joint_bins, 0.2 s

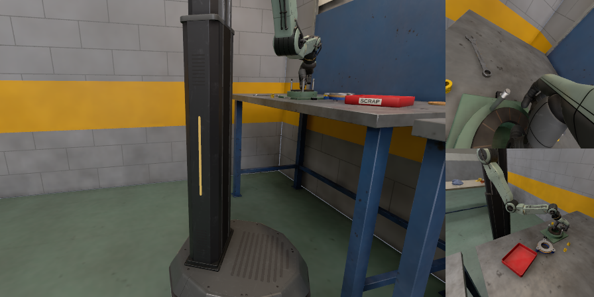R joints -71 22 81 13 -67 -21, 231 625 908, 0 2 -100, -1 100 2, 25, tips 22 26 129, 23 86 130, 8 53 90, -13 49 80. Torso joints 746. Base. Camera 151 -890 942, -24 94 -26, 97 25 1

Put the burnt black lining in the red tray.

128 127 123 129 133 126 55 128 128 128 128 128 128 128 128 128 128 128 128 128 128 128 128
